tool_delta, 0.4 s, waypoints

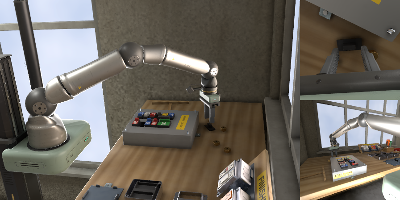R 220 651 1432, 0 100 0, -26 0 96, 44. Camera 703, -3 36 93, 100 7 0

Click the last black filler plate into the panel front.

R500498524500499500500
